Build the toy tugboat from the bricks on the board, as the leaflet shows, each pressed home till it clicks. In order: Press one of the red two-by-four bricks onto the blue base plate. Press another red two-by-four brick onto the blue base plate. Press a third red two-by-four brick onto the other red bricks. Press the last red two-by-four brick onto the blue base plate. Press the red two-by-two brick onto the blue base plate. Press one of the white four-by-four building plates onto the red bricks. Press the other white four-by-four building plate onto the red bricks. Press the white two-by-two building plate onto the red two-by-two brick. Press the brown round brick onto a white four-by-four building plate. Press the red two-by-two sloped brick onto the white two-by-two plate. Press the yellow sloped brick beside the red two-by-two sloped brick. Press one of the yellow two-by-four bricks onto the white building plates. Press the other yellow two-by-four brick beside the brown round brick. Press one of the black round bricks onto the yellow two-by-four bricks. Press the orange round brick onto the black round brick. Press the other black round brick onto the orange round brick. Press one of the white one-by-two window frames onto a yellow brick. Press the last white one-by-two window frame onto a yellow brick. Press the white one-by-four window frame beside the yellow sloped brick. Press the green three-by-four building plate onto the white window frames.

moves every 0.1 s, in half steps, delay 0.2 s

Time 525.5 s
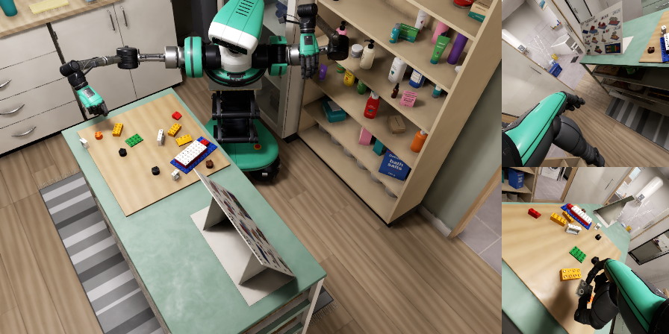C551 R342831587500600500575500434016t517525607i518567608m506545563r489543556l478542551e355818662 L556784612500600500492500600096t515512623i521394624m504394625r487393622l472396602e598798665

R616504470
R619506472
R619506472
R618504470501498498500e507482479
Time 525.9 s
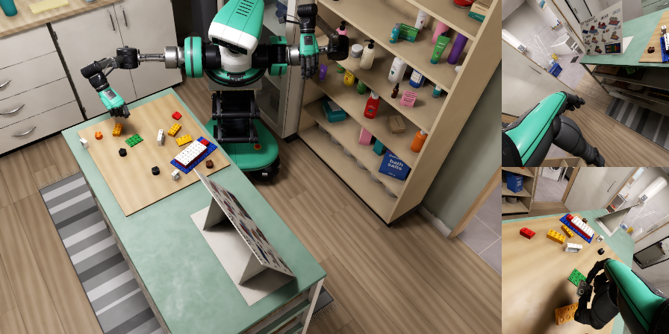C551 R369828581499600501576501435016t517525607i518567608m506545563r489543556l478542551e355820664 L556784612501600500492500600096t515512623i521394624m504394625r487393622l472396602e598798665

R618504470
R618506470
R619504472499498496500
R619506472
